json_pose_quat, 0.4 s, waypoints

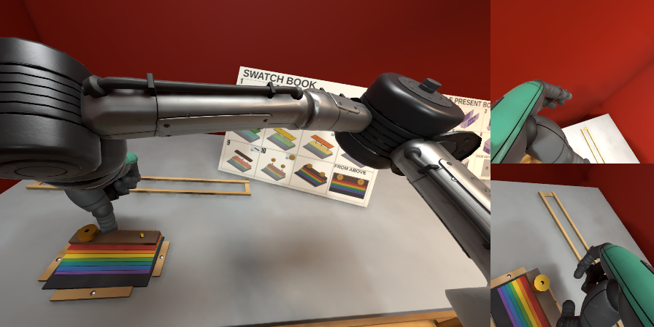R 483 93 63, -1 0 -100, 96 30 -1, 19, tips 17 23 106, 17 71 107, 7 43 74, -10 40 66, -21 39 60. L 238 329 386, 80 -49 -36, -48 -87 10, 96, tips 15 12 123, 21 -106 124, 4 -106 125, -13 -107 122, -28 -104 102. Base. Head -20 14. Camera 257 -32 307, 75 -33 -57, -32 -94 13
{"right": {"position": [0.483, 0.093, 0.063], "rotation": [0.002, -0.593, -0.805, 0.002], "gripper": 0.019, "thumb": [0.017, 0.023, 0.106], "index": [0.017, 0.071, 0.107], "middle": [0.007, 0.043, 0.074], "ring": [-0.010, 0.040, 0.066], "little": [-0.021, 0.039, 0.060]}, "left": {"position": [0.238, 0.329, 0.386], "rotation": [0.183, 0.806, -0.178, 0.534], "gripper": 0.096, "thumb": [0.015, 0.012, 0.123], "index": [0.021, -0.106, 0.124], "middle": [0.004, -0.106, 0.125], "ring": [-0.013, -0.107, 0.122], "little": [-0.028, -0.104, 0.102]}, "base": [0.000, 0.000, 0.000], "head": [-0.350, 0.250]}

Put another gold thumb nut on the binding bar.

{"right": {"position": [0.514, -0.030, 0.137], "rotation": [0.004, -0.651, -0.759, 0.002], "middle": [0.007, 0.043, 0.073], "ring": [-0.010, 0.041, 0.065], "little": [-0.021, 0.039, 0.059]}, "head": [-0.348, 0.250]}
